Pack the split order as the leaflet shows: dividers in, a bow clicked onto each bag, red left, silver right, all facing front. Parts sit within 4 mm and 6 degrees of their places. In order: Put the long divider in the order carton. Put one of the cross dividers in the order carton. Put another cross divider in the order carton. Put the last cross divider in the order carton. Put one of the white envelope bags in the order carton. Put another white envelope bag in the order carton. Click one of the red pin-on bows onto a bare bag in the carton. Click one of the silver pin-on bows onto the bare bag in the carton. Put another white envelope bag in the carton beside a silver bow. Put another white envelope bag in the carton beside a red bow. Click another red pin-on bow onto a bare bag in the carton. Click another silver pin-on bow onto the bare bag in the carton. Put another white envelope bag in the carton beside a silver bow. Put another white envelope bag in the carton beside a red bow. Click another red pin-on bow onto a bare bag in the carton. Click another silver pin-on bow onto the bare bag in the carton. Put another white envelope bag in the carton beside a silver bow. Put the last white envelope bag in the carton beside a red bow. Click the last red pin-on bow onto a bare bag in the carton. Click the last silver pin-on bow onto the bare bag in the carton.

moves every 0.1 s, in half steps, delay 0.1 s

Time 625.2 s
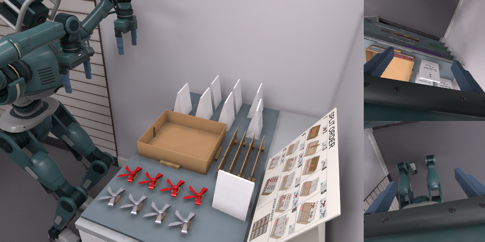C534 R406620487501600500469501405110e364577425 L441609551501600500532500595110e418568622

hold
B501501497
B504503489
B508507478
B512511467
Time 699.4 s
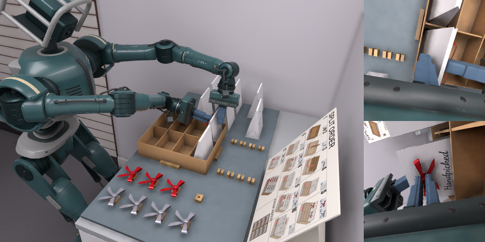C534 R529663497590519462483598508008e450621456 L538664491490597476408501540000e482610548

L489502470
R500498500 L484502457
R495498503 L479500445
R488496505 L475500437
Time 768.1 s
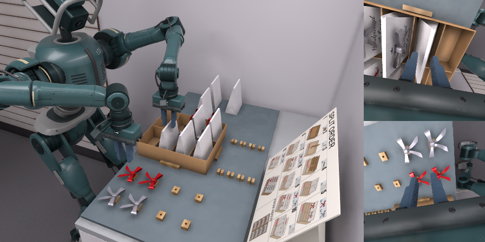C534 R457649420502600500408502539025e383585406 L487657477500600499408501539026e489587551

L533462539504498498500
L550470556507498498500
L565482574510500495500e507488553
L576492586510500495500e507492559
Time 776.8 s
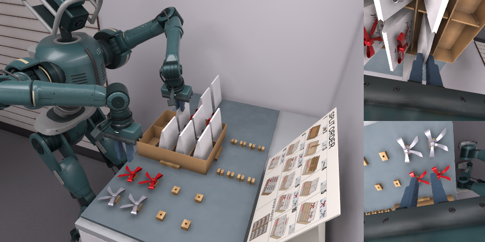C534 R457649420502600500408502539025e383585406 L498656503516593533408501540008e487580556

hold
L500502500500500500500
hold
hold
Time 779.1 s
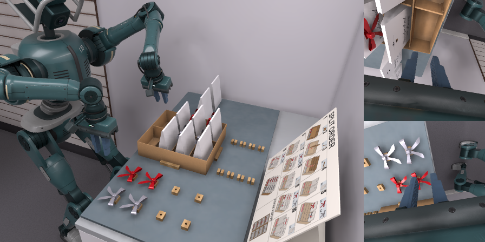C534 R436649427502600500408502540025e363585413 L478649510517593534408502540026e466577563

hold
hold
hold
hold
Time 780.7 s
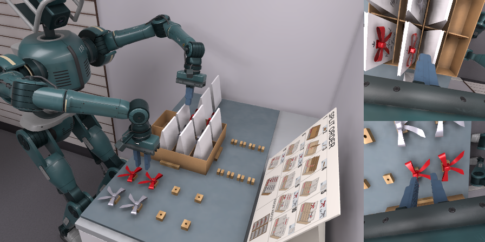C534 R470669432500600500408500539025e394597425 L506650505490597476408500539000e476594585

R533542505
R516524500 L500500500500500500500
R506508500500500500500
hold
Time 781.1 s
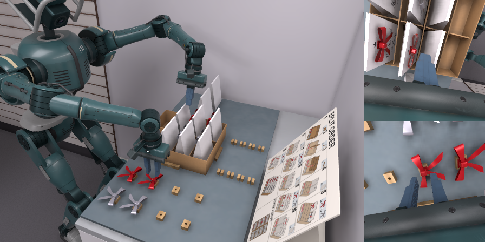C534 R476677433501600500408501539025e402605431 L506650505490597476408501539000e476594585

hold
R499508502
R500514500
R500520500
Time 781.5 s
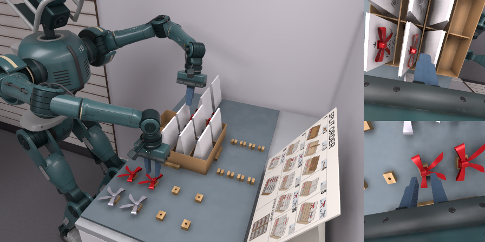C534 R476678433501600500408501539025e403605431 L506650505490597476408501539000e476594585

R500522500500498500500
R500522500
R500520500
R500520500
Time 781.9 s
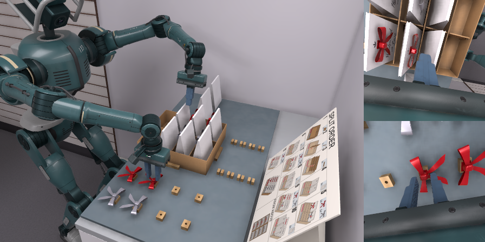C534 R476682433501600500407500538025e403608431 L506650505490597476408501539000e476594585

R498522499e505504504
hold
R500504500
hold
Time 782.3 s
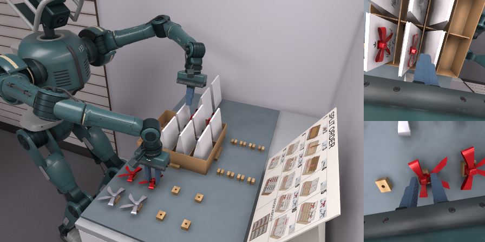C534 R476686433501600500408500538025e404609432 L506650505490597476408501539000e476594585

R500500500500500500483
hold
hold
R500500500
hold
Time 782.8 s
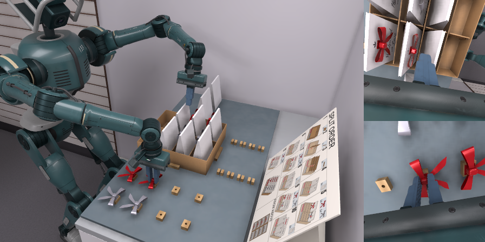C534 R476686433501600500408500538014e404609432 L506650505490597476408501539000e476594585

hold
hold
R500500500500500500496
hold
hold
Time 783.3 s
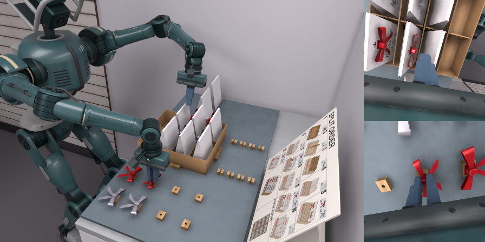C534 R476686433501600500408500538009e404609432 L506650505490597476408501539000e476594585

hold
R500494500 L498504499
R500486500 L498508499
R500470500498502499500 L497516500
R499454504497502497500 L497522500
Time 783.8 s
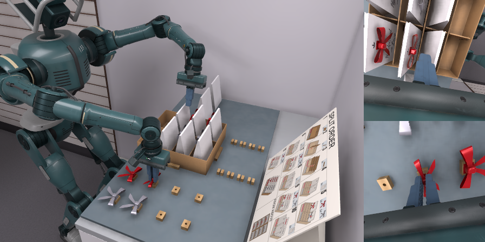C534 R476684433501600500408501538008e404608432 L506651504490597476408501539000e476594585

R497438516495500490500 L498530499
R495430530491500479500 L500534500500502500500
R489436546486500467500 L500536500
R485446561483500459500 L500536500500500500500e501508498
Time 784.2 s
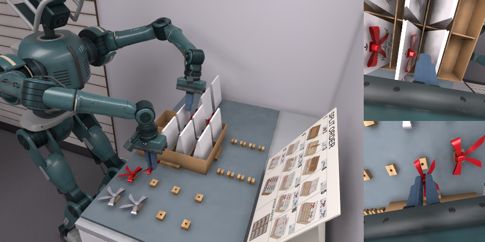C534 R475671437512599495409513538008e399599429 L505658504490597476408500540000e477597585

R482452574481500452500 L500530500
R479452582479500445500 L500524500
R476454590477500444500 L499518502
R475454594477500444500
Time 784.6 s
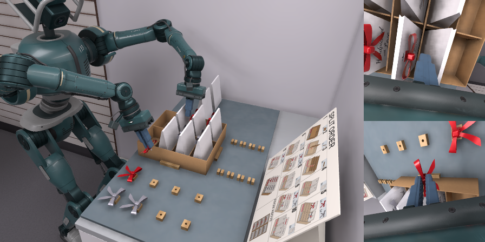C534 R471660453546586480420551533008e389582428 L505664504490597476408500539000e477599584

R483458596477500444500 L500502500
R498468601480498446500
R512486603484500452500
R529502604486500461500
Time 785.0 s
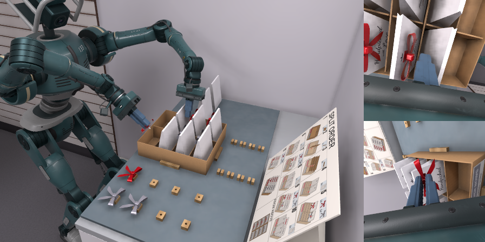C534 R469653473575558469446581522008e394574438 L505665504490597476408500539000e478599584

R541516606488500468500e588548610
R545524607489500470500e578554617
R546526606489500472500e565568606
R546524600490500475500e554590588
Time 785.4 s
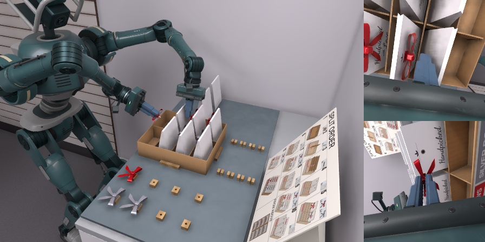C534 R477656496586536464467593514008e412584460 L505665504490597476408500539000e478599584

R544522587491500477500e539592565
R542520562494500482500e525578548
R537516534495500488500e512550532
R531510510
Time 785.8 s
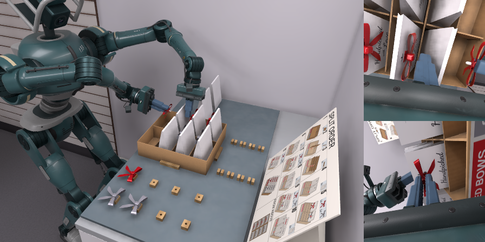C534 R486661512590521462481598509008e420601475 L505665504490597476408500539000e478599584

R523506498
hold
hold
hold
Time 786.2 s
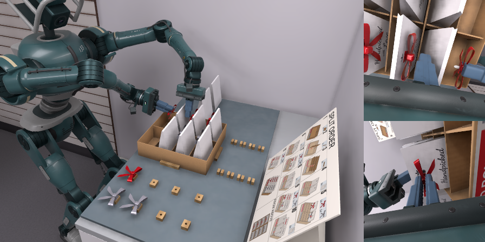C534 R490662512591519462483598508008e421605477 L505665504490597476408500539000e477599584

R507500495500498500500e501506490 L501500498
R512502492e502516486
R515504492e502520486
R514504493e500516487 L499500502
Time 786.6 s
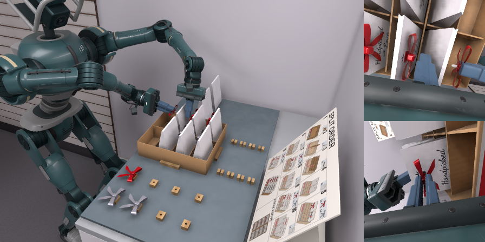C534 R491662511591519463483598508008e421606476 L505665504490597476408500539000e478599584

R514502493 L497500503
R514502493 L496500502
R514502493 L496500502
R512504495 L496500502
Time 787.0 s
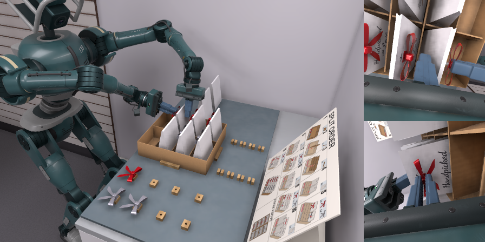C534 R494662510591519463483598508008e421608474 L505665504490597476408500539000e477599585

R512504495 L496500502
R511502496 L496500502
R508504497500500500500 L496500502
R510504495 L493500502
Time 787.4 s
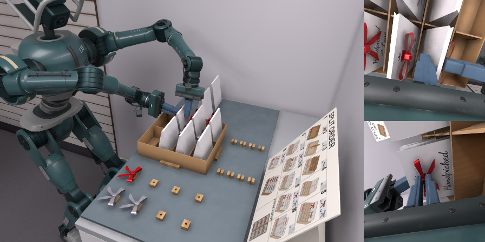C534 R497663509591519463483598508008e421609474 L504665505491597476408501539000e477599585

R512504495 L492500503
R515504492 L490500502500500503500
hold
hold
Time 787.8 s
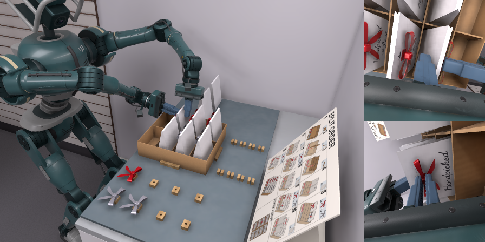C534 R497663509591518463483598508008e421609474 L504664505492597475408502539000e477599586

R505504494 L493500499
R500502497 L497500497
R498502499 L503500497
R496502499 L505500497
R494502500
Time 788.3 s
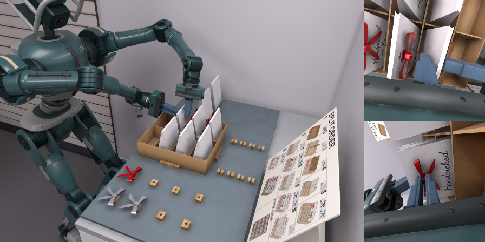C534 R497663509591518463484598508008e421609474 L505664505490596476408501539000e477600585

hold
R499502502
hold
R499502502502500501517
L500500494
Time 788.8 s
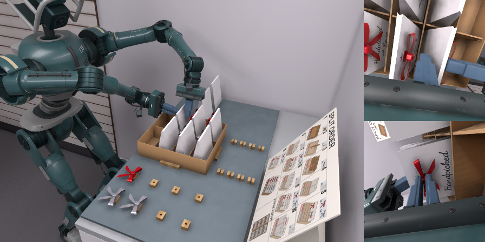C534 R497663509591518463484598507008e421609474 L505664504490596476408500539000e478600585

R500500500500500500500 L496500486
L491500471501500498500
L484500457
R495498503 L479500445
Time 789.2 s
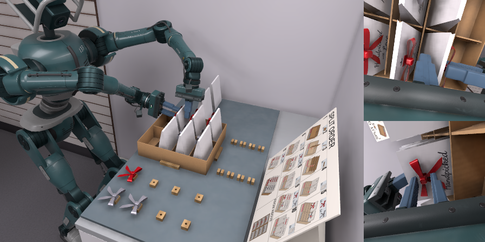C534 R497663509591518463483598508025e421609474 L504665500490597476408501539000e478600580

R488498505 L476500439
R474496506502500501500 L472500437
R462494504502500504500 L472500434e493496441
R454492487504500511500 L474500435e490496441
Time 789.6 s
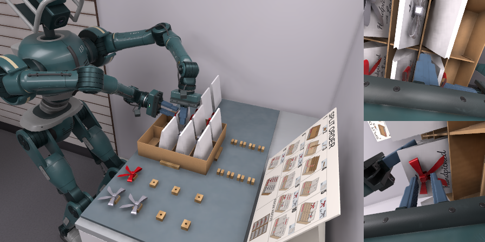C534 R493662510591519463483598508025e421608473 L498665488490597476408500539000e477600569

R450494463507500522500 L476500439
R454496431512502532500 L479502451
R459498410516502540500 L484500463
R461500395519500545500 L491500479
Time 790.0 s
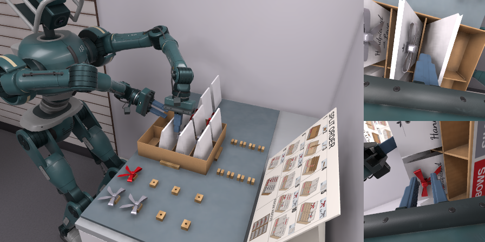C534 R484661503587534464469594513025e418602462 L494665477490597476408500539000e475600560

R460500390519500548500
R460500390519500548500
R462500391519500548500e416466407
R460500390519500548500
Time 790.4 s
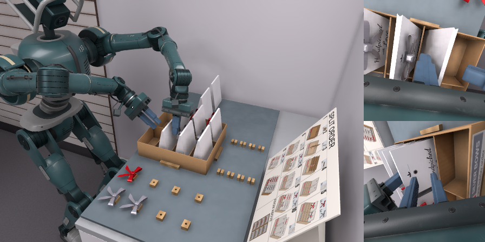C534 R475661481570565471440576525025e404594437 L493665474491597476408501539000e474600558

R462498391519500545500
R466502392519500543500 L500500500
R472506392517500541500
R482514389514500536500
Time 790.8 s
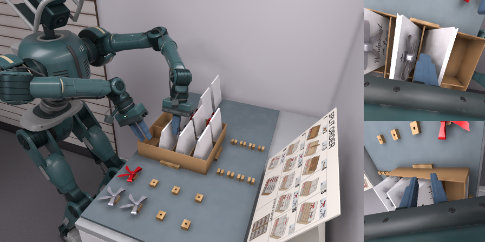C534 R467661455542589484418546535025e384592420 L493665474491597476408501539000e474600558

R490522389511500533500
R496526388511500530500
R500526389511500528500
R500526389509500526500
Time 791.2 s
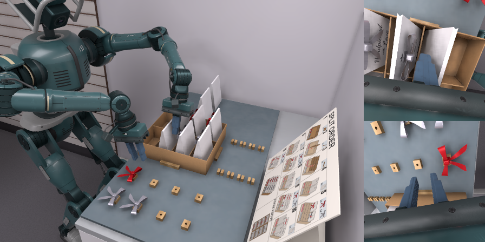C534 R465665434523597491411524538025e382597416 L493665474491597476408501539000e474600558

R500528395509500526500
R500532411507500522500
R500536432505498515500
R501536456502498510500
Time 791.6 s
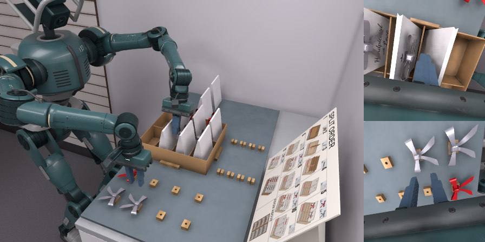C534 R465671412505600499408505539025e388605418 L493665474491597476408501539000e474600558

R501532477
R502520491499500502500
R500506497
hold
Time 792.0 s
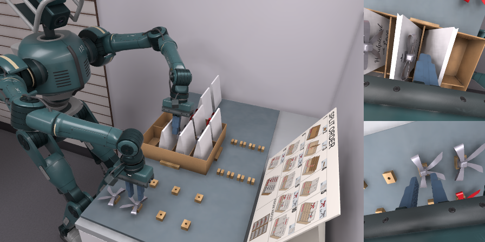C534 R465677406500600501408500538025e392610421 L493665474491597476408501539000e474600558

hold
R501516498498502499500
R501530498
R500532500
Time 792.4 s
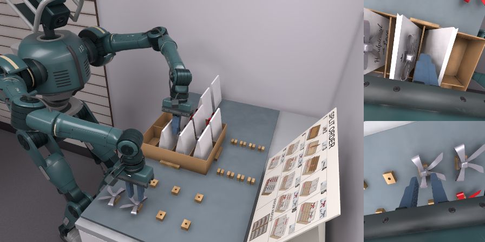C534 R465678406501600500408501539025e392610421 L493665474491597476408501539000e474600558

R500524500
R500520500
R500520500
R500514500
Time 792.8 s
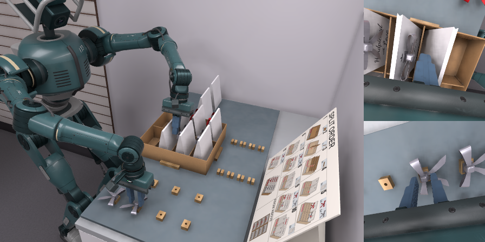C534 R465684406500600500408501539025e393614421 L493665474491597476408501539000e474600558

hold
hold
R501500498500500500483
hold
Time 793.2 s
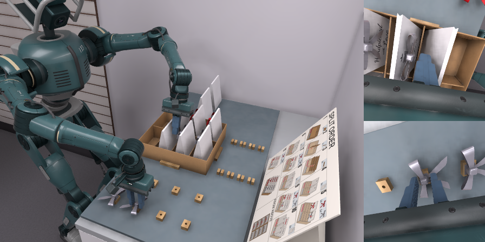C534 R465686406501600500408501539023e393614421 L493665474491597476408501539000e474600558

hold
hold
hold
hold
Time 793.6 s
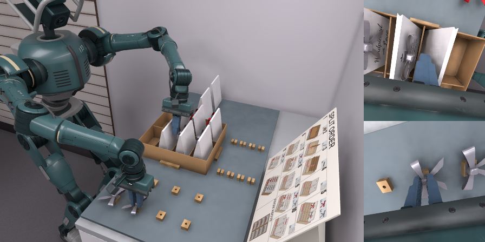C534 R465686406500600500408501539012e393615421 L493665474491597476408501539000e474600558

hold
R500500500500500500496
hold
hold
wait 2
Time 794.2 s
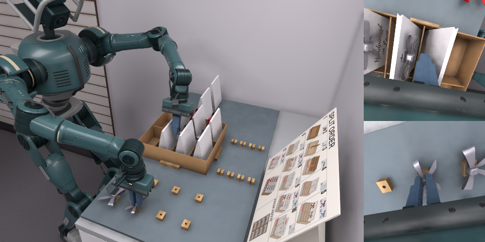C534 R465686406500600500408501539009e393615421 L493665474491597476408501539000e474600558

R499494502
R499486502
R500466503500500497500
R502448507
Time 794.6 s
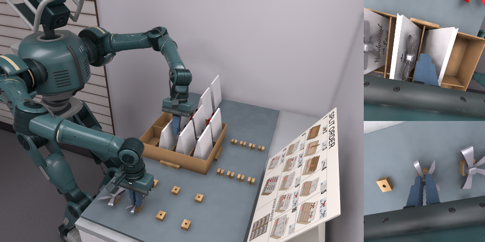C534 R465684406500600500408501539008e393614421 L493665474491597476408501539000e474600558

R502434523497500492500e476450488
R505432544493500484500
R507442572488500471500
R510454596484500463500
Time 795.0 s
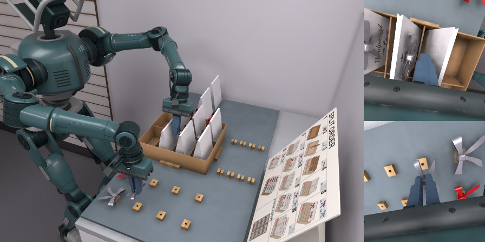C534 R466672411507600497408508539008e388605418 L493665474491597476408501539000e474600558

R511460613484500457500
R512462618484500454500
R511464620482500453500
R511464623481500455500
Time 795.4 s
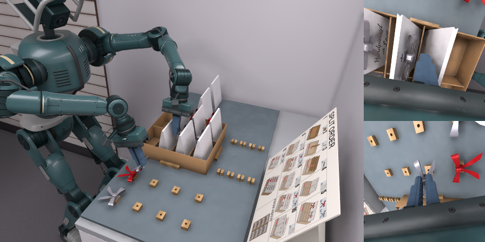C534 R468663433536592485416540536008e380595416 L493665474491597476408501539000e474600558

R511462623482500456500
R511462620482500453500
R511472613482500450500e568492556
R512488605479500448500e583512566
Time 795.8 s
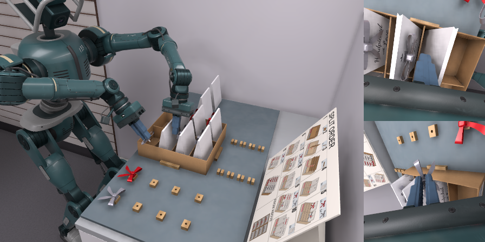C534 R470655458564572473434569528008e386590422 L493665474491597476408501539000e474600558

R513510593477502444500e595540576
R512528579479500442500
R516536556484500452500e577562582
R520532535486500464500e559524588
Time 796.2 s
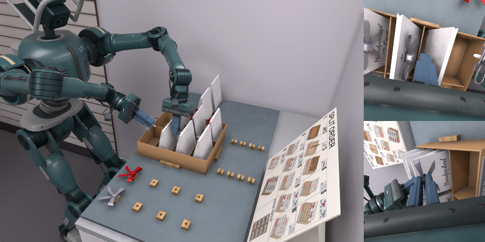C534 R472656478586537464466593515008e405597437 L493665474491597476408501539000e474600558

R522520514491500479500e535494567
R521508500495500490500e516492537
R514504493500500497500e504496511
hold
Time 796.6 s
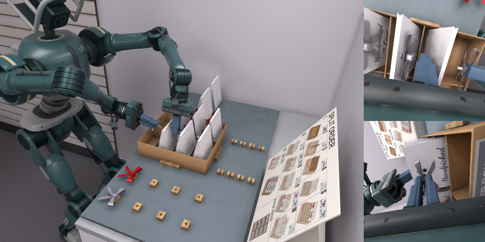C534 R477661483591519462483598508008e414599451 L493665474491597476408501539000e474600558

hold
R500500500
R501502498
R505502497499500502500
R509504492497500503500 L500500500499500502500
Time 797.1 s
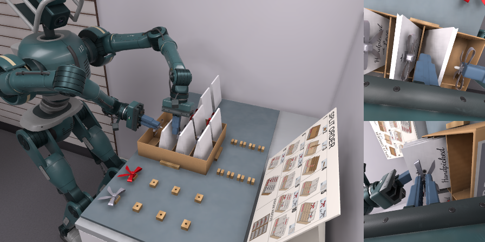C534 R478661482591519462483598508008e414599451 L493665474491597476408501539000e474600558

R512504492
R512504495 L498500499
R514504496 L497500500
R515504495 L494500500
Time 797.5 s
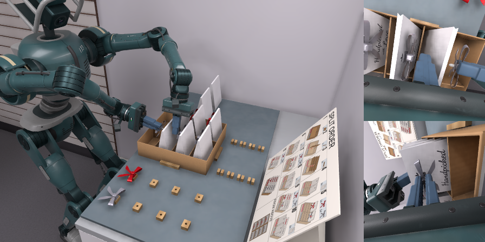C534 R480662481591519462482598507008e414599451 L493665474490596476408500539000e474600559

R514504493 L496500502
R512502495 L496500502
R512502495 L496498502
R511502496 L496498502
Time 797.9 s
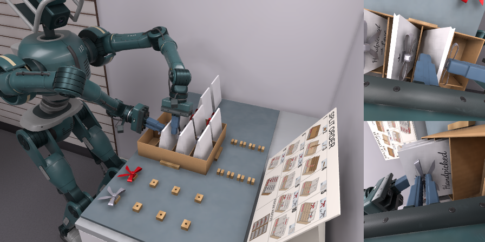C534 R483663479590519462482598507008e414600450 L492665475490596476408500539000e475600559

R508504497 L496500502
R510504495e502496507 L493500502
R512504495 L492500503
R515504492 L489500504
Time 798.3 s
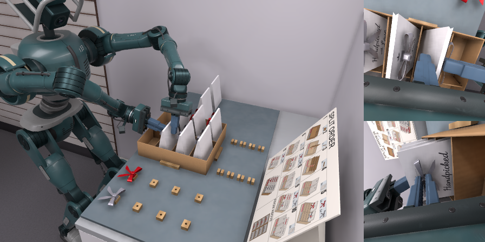C534 R484663479591519462482598507008e414599451 L491665475491596475408501539000e475599560

hold
hold
R505504494 L492500501
R500502497 L496500499
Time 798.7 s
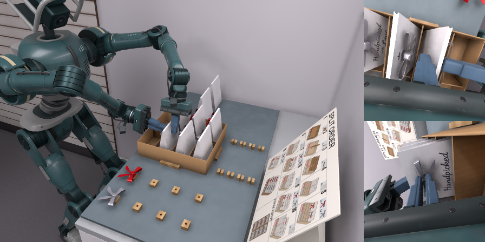C534 R485663479591519463483598507008e414599451 L492665475492596475408502538000e475599560

R496502499 L500500497
R494502500 L503500497
L504500498
hold
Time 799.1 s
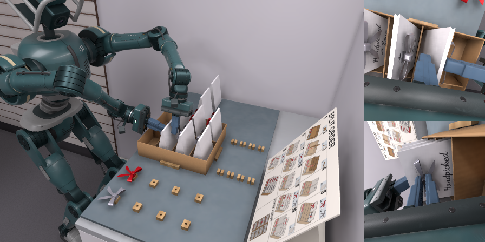C534 R484663479591519462483598507008e414599451 L492665475490596476408500539000e475600559

hold
hold
R499502502500500503517 L501494498
L503484497
L503466497
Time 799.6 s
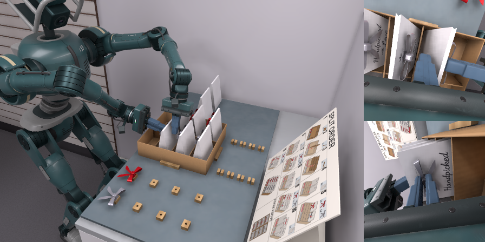C534 R484663479591519462482598507012e414599451 L492664474490596476408500539000e474600559

L500450500
R496498502 L500448500
R489496504 L502456501500500500530
R475494505 L505468507
